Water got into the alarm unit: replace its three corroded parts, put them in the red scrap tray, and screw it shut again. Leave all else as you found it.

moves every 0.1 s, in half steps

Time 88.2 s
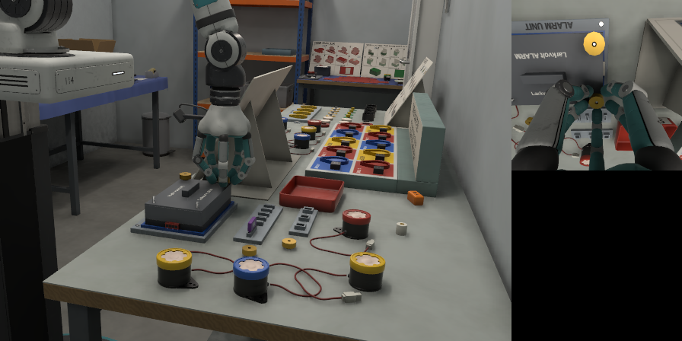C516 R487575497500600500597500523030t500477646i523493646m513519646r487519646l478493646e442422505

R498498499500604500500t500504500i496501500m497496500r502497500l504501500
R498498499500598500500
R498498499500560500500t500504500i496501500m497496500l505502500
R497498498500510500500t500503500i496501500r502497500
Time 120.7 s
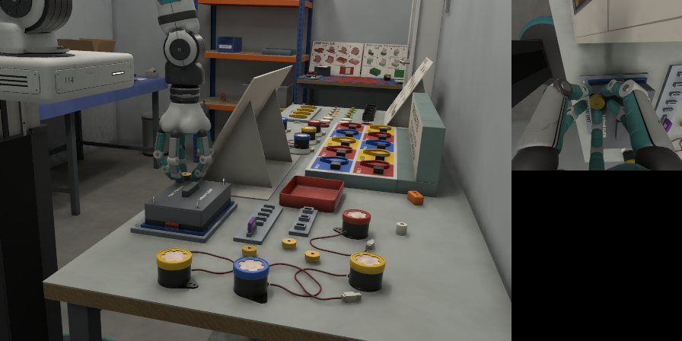C516 R466576503500600499531499405033t500475646i523492646m515519647r486519646l477493647e434417508

R498498496500498500500
R497498498500488500500t500504500i496501500m496496500r503496500l505502500
R498498499500452500500t500504500i496501500m497497500r503496500l504501500
R498498499500416500500t500504500i496501500r502497500l503501500
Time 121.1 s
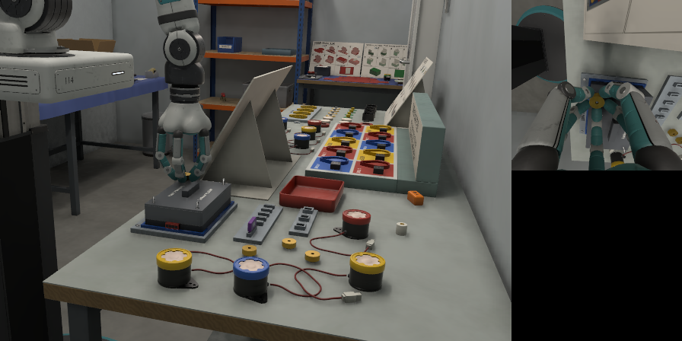C516 R466576502500600499553499415023t500480646i519494647m511516647r489515647l482494647e434416508

R498498499500398500500t500500499i498501499m498497498r501498498l503501498
R498498499500394500500t500503497i493502496m496492495r505494495l508503495
R498498499500394500500t500507495i488504493m493487492r508490492l513505492
R498498499500394500500t500509496i487504493m492487492r509489493l514506492
